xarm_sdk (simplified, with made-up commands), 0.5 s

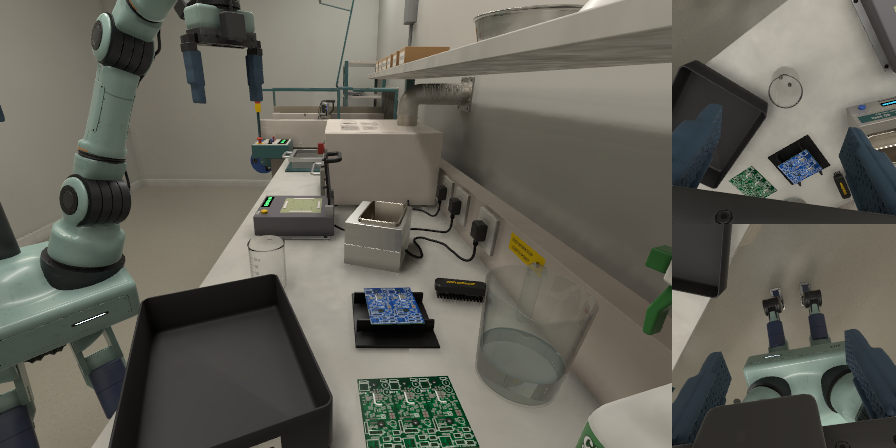R 297 7 350, 0 0 -100, 0 -100 0, 94. L 247 351 358, 0 0 -100, 0 100 0, 94. Camera 800 53 375, -65 65 -39, 71 71 0
right.set_servo_cartesian([297.3, 7.1, 350.0, -180.0, 0.0, 0.0])
right.set_gripper_position(850)
left.set_servo_cartesian([247.2, 351.4, 358.2, 180.0, 0.2, -180.0])
left.set_gripper_position(850)

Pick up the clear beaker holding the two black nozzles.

left.set_servo_cartesian([243.3, 353.1, 331.0, 186.1, -0.9, -169.8])
